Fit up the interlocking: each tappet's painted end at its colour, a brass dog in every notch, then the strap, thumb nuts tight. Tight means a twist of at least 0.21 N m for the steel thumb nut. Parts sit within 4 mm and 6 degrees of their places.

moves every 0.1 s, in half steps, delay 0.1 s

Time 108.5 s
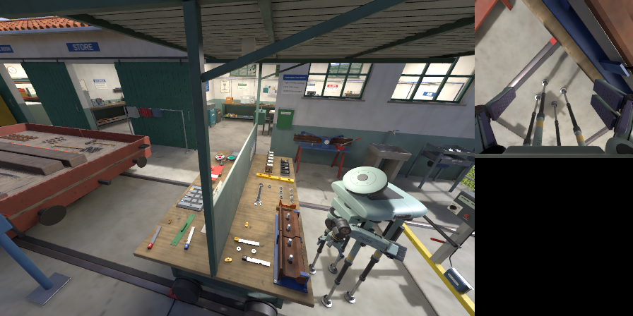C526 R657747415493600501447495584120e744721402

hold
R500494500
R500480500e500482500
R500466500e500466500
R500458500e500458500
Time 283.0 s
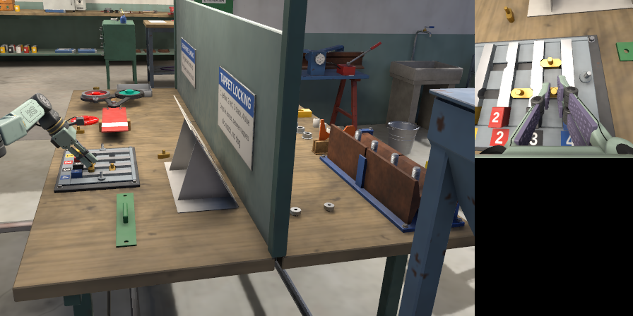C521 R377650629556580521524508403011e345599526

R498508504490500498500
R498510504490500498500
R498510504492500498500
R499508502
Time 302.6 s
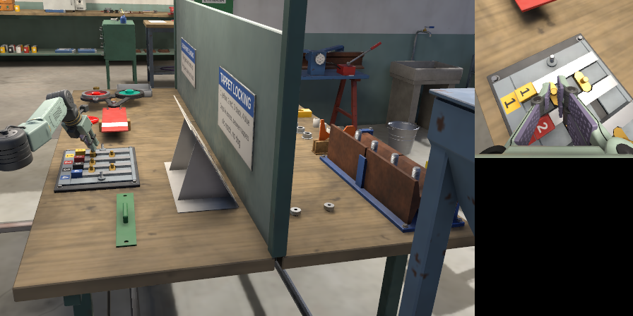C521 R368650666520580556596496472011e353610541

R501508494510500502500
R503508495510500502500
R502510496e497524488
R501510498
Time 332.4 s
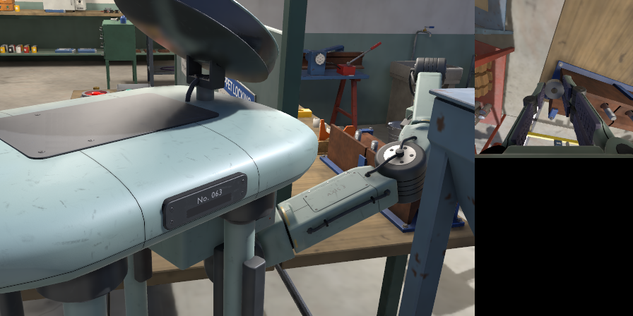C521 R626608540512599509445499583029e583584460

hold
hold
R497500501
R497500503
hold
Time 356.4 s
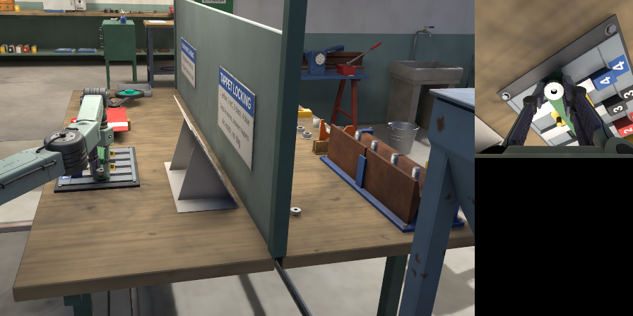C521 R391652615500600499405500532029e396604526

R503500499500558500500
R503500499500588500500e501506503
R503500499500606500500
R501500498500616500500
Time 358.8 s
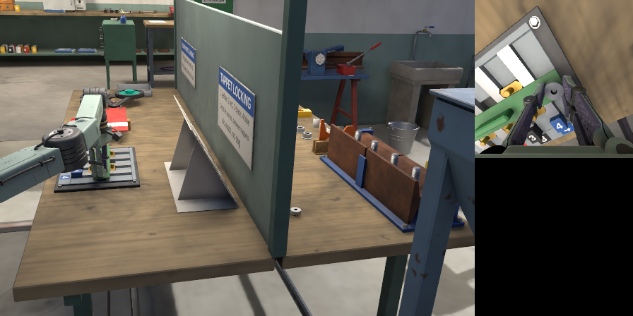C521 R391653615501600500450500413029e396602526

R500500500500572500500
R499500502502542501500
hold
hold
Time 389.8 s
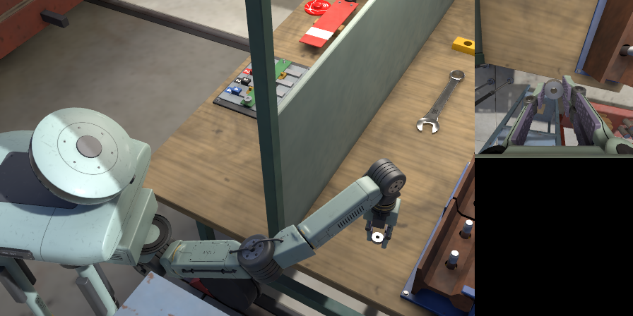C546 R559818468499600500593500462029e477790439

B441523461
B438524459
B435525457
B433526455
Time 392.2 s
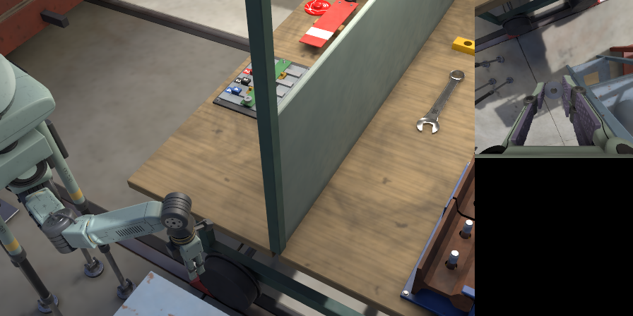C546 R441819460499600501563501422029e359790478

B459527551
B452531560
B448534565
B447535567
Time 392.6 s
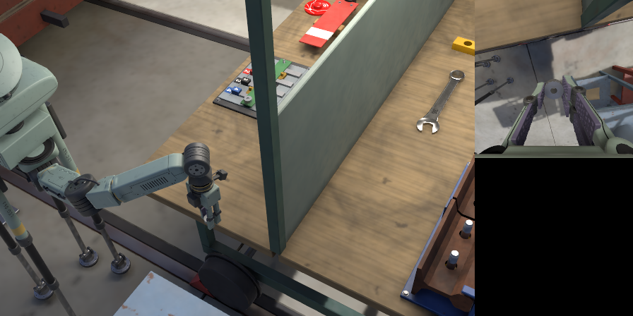C546 R451818512499600500574501433029e369790518

B448534566
B451532562
B456529555
B465523544
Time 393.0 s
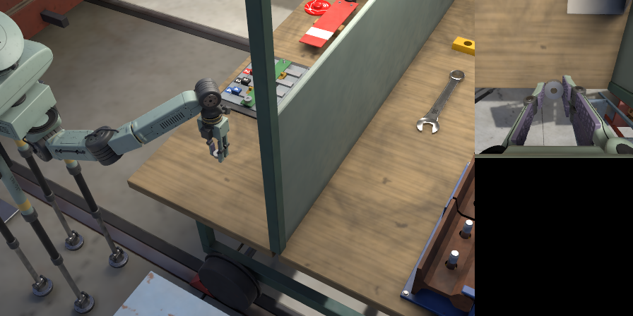C546 R453818575499600499586501449029e371790563

B475517533
B486510519
B496504508
B506504505
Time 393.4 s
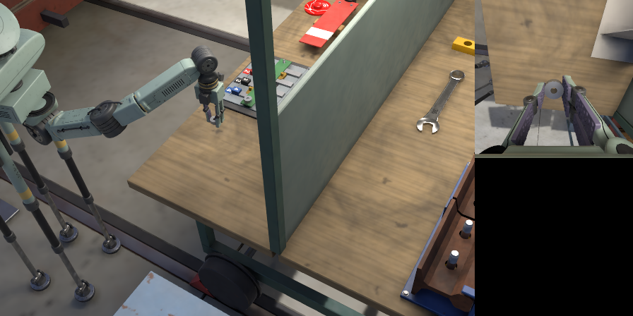C546 R449818602499600499590500457029e369790579

B515509510
B523517518
B530524525
B536529531
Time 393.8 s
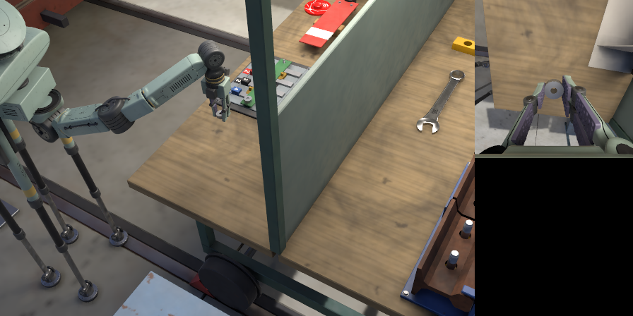C546 R459818613499600500592501460029e382790589

B543534536
B546537539
B550540542
B552541543
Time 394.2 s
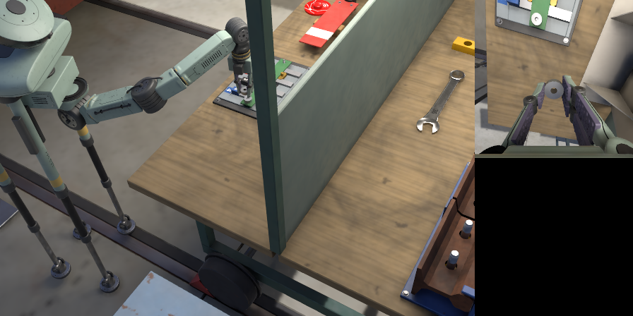C546 R482818646499600500596501470029e410790616

B553542544
B551541543
B548538541
B544535538
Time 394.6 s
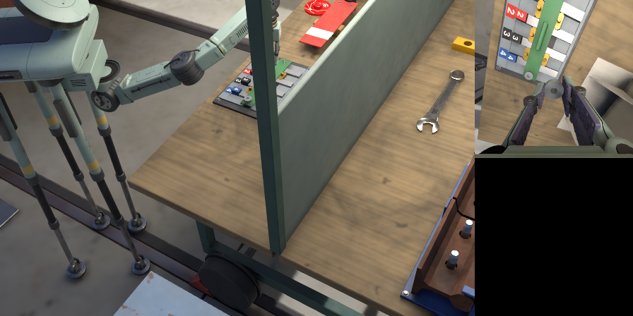C546 R505818690499600499599501483029e438790650

B539530533
B533525527
B526520521
B519514516
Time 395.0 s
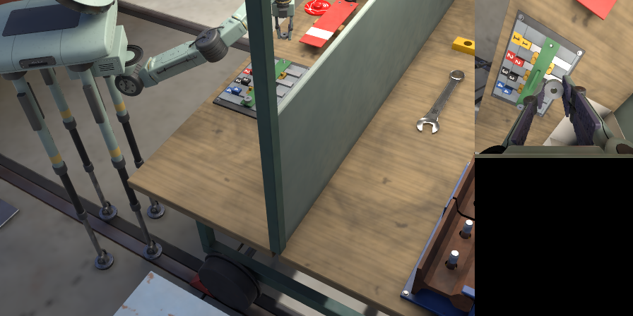C546 R518818723499600499600501493029e453790674

B510508509
R498496496502500499500
hold
hold
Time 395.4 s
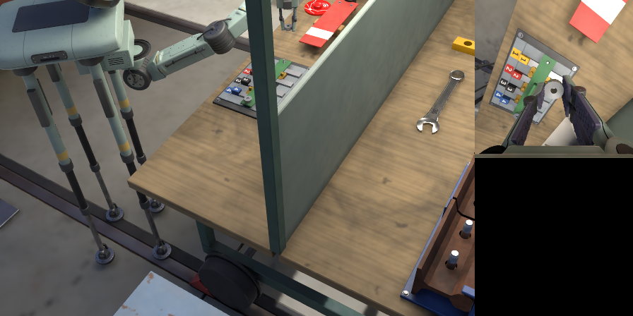C546 R520818730499600499600501495029e455790678

R501502502
hold
hold
hold
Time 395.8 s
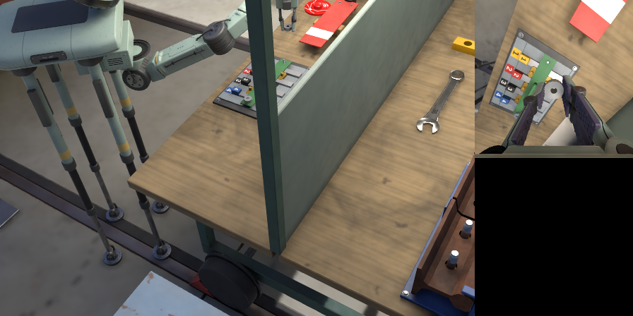C546 R520818730499600500600501495029e455790678

R498506501500490500500
R499514503500480500500
R497524503500468500500
R495530504500454500500
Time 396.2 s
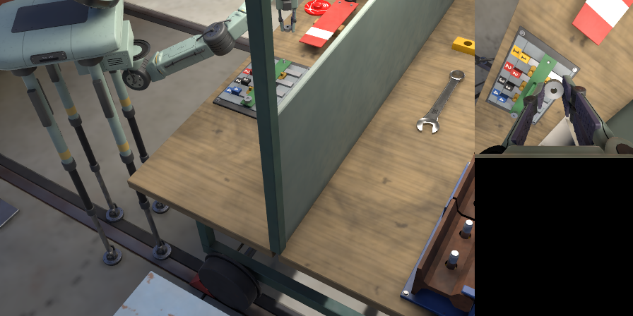C546 R520820731499600499600501505029e456792676

R495538504500444500500
R495540504501442502500
R495540504501442502500
R495540504502440499500
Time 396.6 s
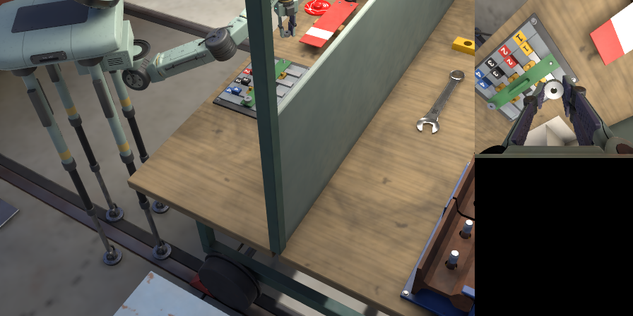C546 R519828732499600499589501546029e457797673

R493542505502440499500
R493542505500440500500
R495540504500440500500
R495540504500440500500
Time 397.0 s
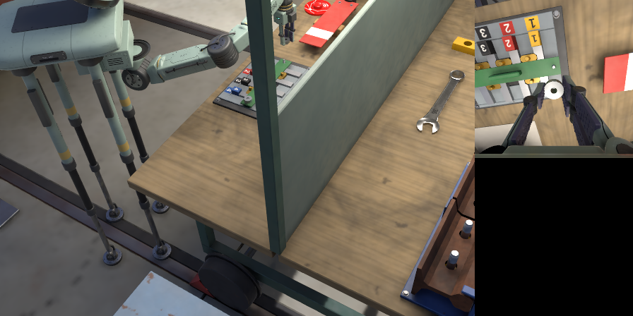C546 R517838733500600500559500580029e458802669

R494540507500440500500e501508491
R494542507500438500500e501504493
R495538504500440500500e503516492
R495540504501440502500e503524492
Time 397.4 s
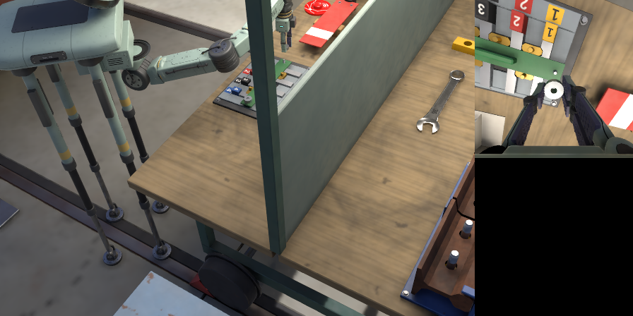C546 R516847734499600499518501598029e459805667

R495540504501444502500e504524494
R493536505500450500500e501520491
R495526504502464499500
R499518503500478500500
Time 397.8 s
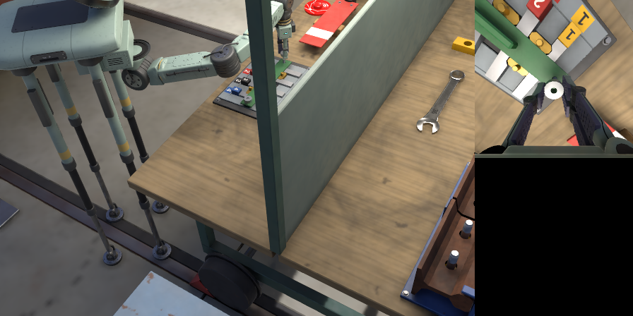C546 R515855735499600500478500598029e459810666

R500508500500490500500
hold
hold
R500498500500500500500
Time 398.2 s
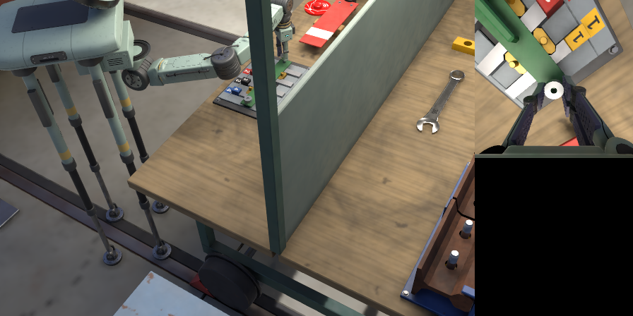C546 R515857735499600500471500596029e459810666

hold
R500502500
R500504500
R499508498
R499508498
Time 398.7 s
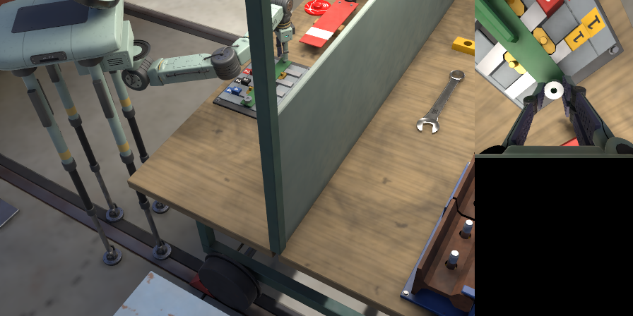C546 R515858735499600500471500596029e459811665

R500508500
R498508501
R498510501
R500510500
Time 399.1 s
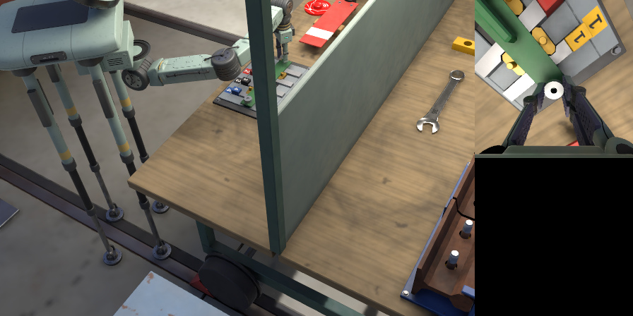C546 R515859735499600500471500596029e460812665

R500506500
R500504500
hold
hold
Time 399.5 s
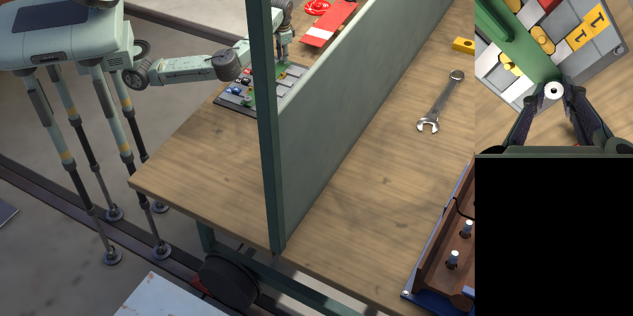C546 R515861735499600500471500596029e460812665

R499500498500526500507
R499500498500554500500
R499500498500582500500
R499500498500604500500
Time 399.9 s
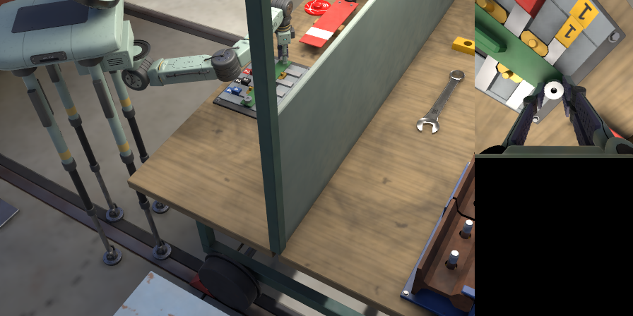C546 R515861735499600500507500600029e459811665

R499500498500612500500
R499500498500612500500
R500500500500616500500
R498500501500614500500
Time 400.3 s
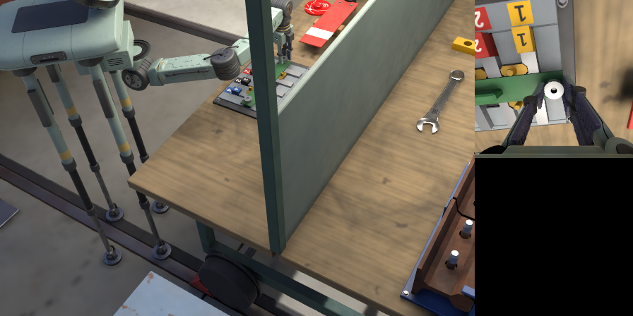C546 R515861735500600500579500561029e459810664

R498500501500614500500
R498500501500612500500
R498500501500610500500
R499500503500610500500
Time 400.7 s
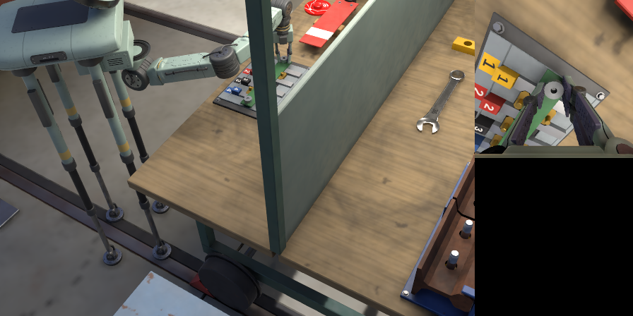C546 R515861735500600500598500479029e458807664

R501500502500612500500
R501500502500612500500
R501500502500612500500
R501500502502614499500
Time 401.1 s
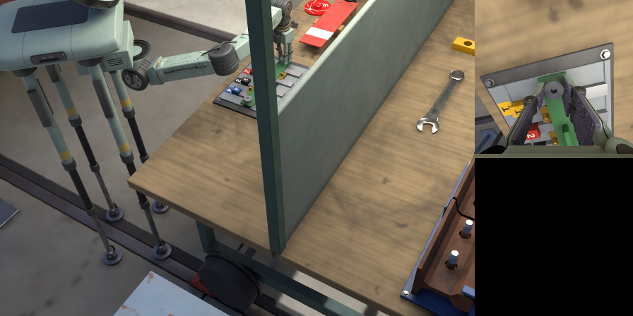C546 R515861735500600500550499414029e458804665

R501500502502616499500
R501500502500614500500
R503500501500612500500
R503500501502610499500
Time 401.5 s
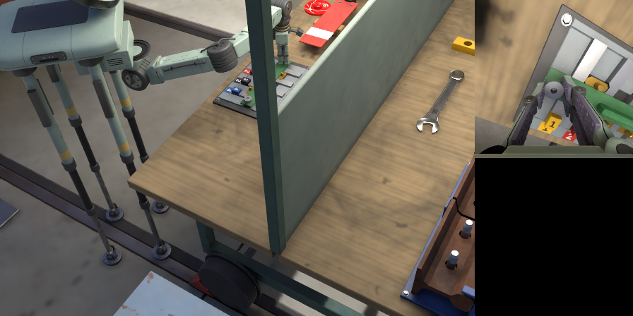C546 R515861735500600499466499406029e457801666

R503500501502610499500e498492501
R503500501502614499500
R503500501502616499500
R503500501500610500500
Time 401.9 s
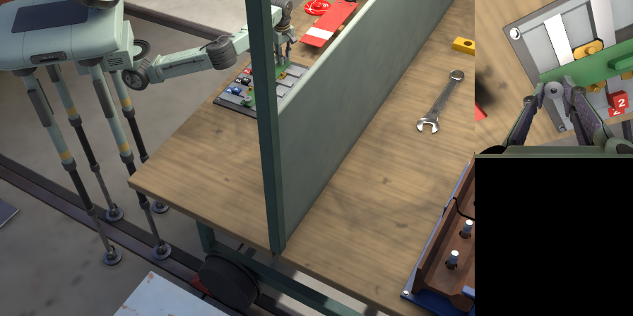C546 R515861735500600500407500462029e457798666

R503500501500592500500
R502500499500570500500
R502500499502538499500
hold
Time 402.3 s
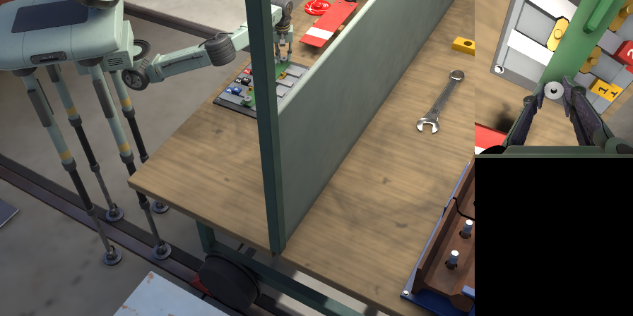C546 R515861735500600500401500514029e456796667

R503500501500502500500
hold
hold
R500500500500500500500
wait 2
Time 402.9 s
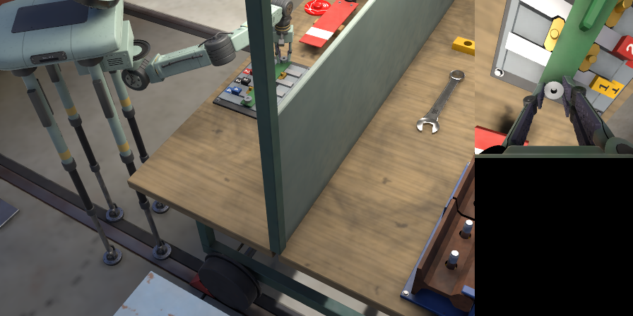C546 R515861735499600500401499515029e456796667

hold
R500500500500500500511
hold
hold
hold
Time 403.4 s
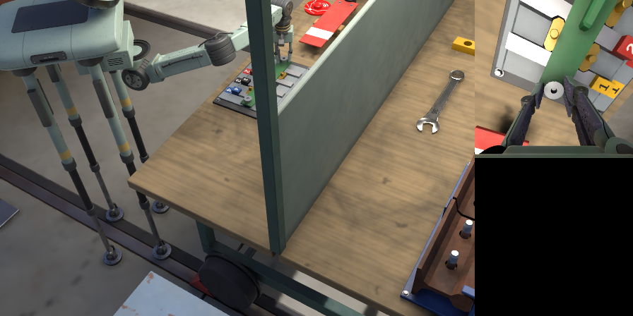C546 R515861735499600500401499515040e456796667

R500500500500498500500
R500500500500478500500
R502500499499454498500
R502500499499426498500
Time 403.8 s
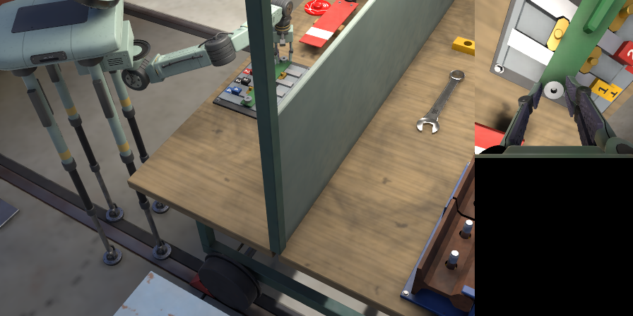C546 R515861735500600499400500498040e456797667

R500500500500402500500
R500502500500396500500
R501500502500390500500
R498500501500388500500
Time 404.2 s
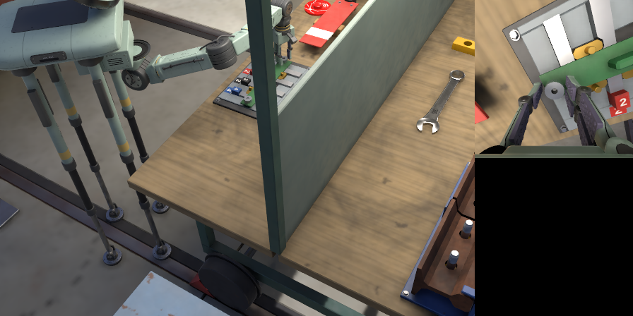C546 R515861735500600499429500430040e457800666

R500500500500390500500
R500500500500392500500
R500500500500392500500
R498502501500392500500
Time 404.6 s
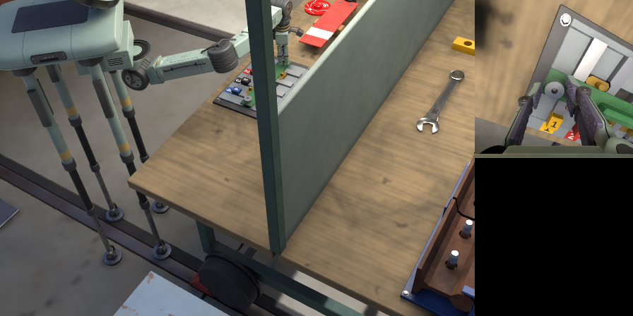C546 R515861735500600500504500400040e458803665

R500500500500390500500
R499500498500392500500
R499500498500390500500
R500500500499392498500
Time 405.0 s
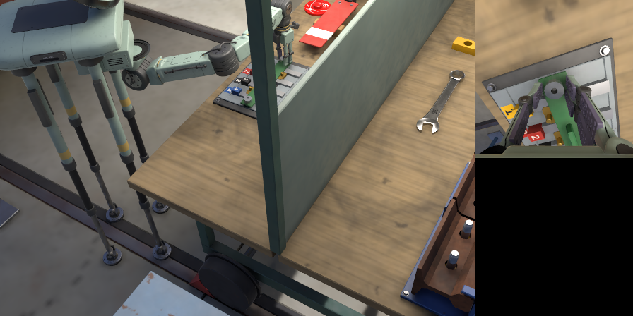C546 R515861735500600500576500435040e458806665

R500500500499390498500
R499500498500390500500
R499500498500390500500
R500500500500390500500
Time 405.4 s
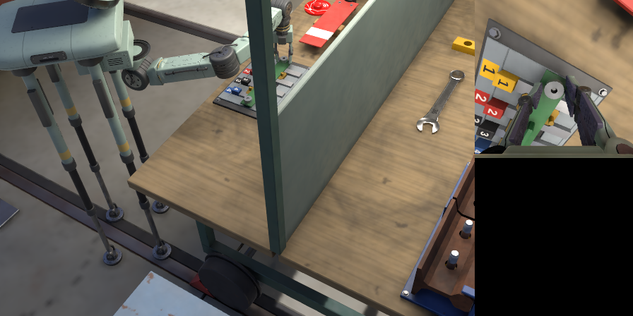C546 R515861735500600500599500513040e459808664

R500500500500392500500
R500500500500390500500
R500500500500392500500
R500500500499390498500
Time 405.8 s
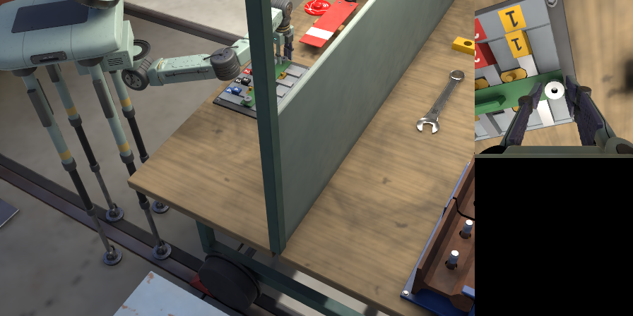C546 R515861735500600501559500581040e459810664

R502500499499392498500
R502500499500392500500
R500500500498392501500
R500502500497408499500
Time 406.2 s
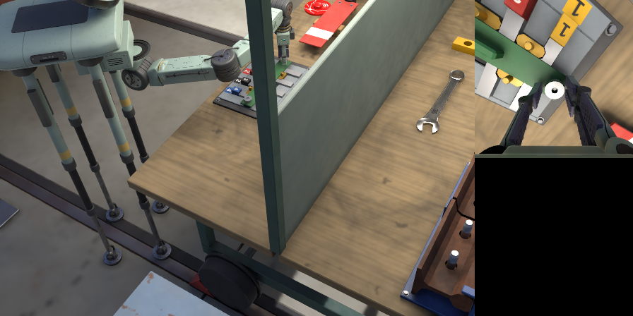C546 R515861735499600500480500598040e459812665

R500500500500430500486
R500500500500458500500
R502500499500484500500
hold
